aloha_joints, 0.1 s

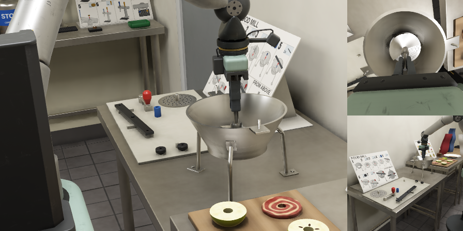R joints 32 37 -57 104 36 59 1, 180 -481 982, 0 0 -100, -97 25 0, 10. Torso joints 521. Base. Camera -955 -28 1434, 90 -24 -36, -29 -96 -7
[0.559, 0.654, -0.997, 1.806, 0.634, 1.036, 0.023, 0.09, 0.521, 0.000, 0.000, 0.000]

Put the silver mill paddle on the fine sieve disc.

[0.558, 0.653, -0.994, 1.806, 0.633, 1.035, 0.018, 0.36, 0.522, 0.000, 0.000, 0.000]
